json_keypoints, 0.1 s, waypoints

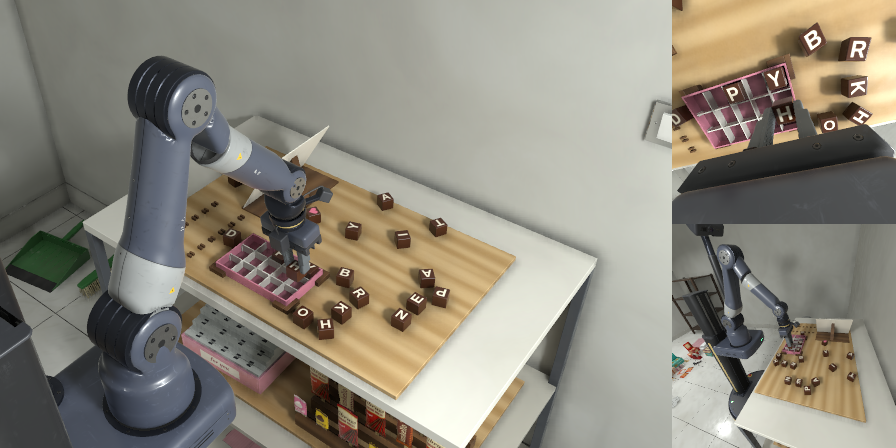R 444 -5 89, 14 0 -99, -2 -100 0, 29. Base. Camera -393 -717 1085, 62 46 -63, 59 -81 0
{"arm": {"points": [427.6, -5.6, 207.7, 444.8, 19.4, 89.0, 444.0, -30.0, 88.7]}, "base": [0.0, 0.0, 0.000]}

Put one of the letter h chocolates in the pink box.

{"arm": {"points": [431.0, -2.6, 197.6, 449.2, 21.4, 79.0, 447.7, -26.1, 78.7]}, "base": [-0.3, 0.1, -0.001]}
